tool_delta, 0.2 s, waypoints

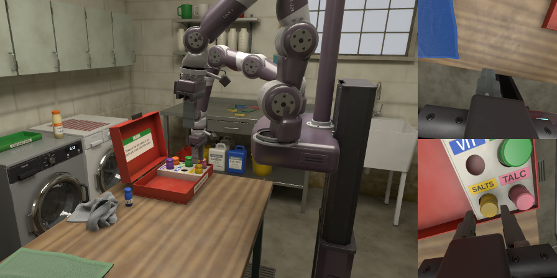R -46 515 1359, -1 100 0, 45 0 89, 43. L -54 205 825, -10 100 2, 32 1 95, 0. Base. Camera 623, 0 29 96, 100 -1 0

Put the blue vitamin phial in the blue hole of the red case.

R498481466500499493500 L499500500500500500501 B500500500
